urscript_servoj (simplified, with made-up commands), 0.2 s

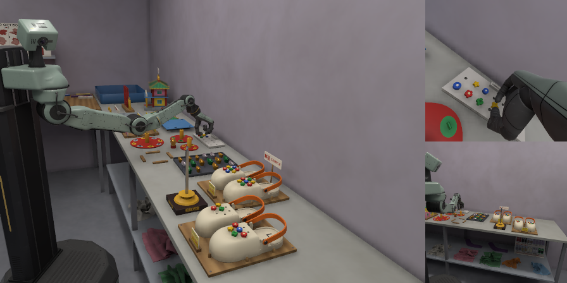R joints -46 66 46 -10 -76 15, 674 598 41, 0 0 -100, 86 51 0, 5, tips 22 37 129, 24 71 131, 8 53 79, -13 49 70. Torso joints 393. Base. Camera 883 -1312 667, -8 94 -33, 99 9 4
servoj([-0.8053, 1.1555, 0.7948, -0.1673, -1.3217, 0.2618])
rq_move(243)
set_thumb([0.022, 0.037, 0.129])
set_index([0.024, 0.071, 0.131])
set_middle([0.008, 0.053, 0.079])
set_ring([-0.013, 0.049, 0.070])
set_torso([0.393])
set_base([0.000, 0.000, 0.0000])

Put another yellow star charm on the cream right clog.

servoj([-0.7982, 1.1482, 0.8250, -0.1436, -1.3392, 0.2228])
rq_move(255)
set_thumb([0.023, 0.041, 0.127])
set_index([0.025, 0.068, 0.129])
set_middle([0.008, 0.053, 0.078])
set_ring([-0.013, 0.050, 0.069])
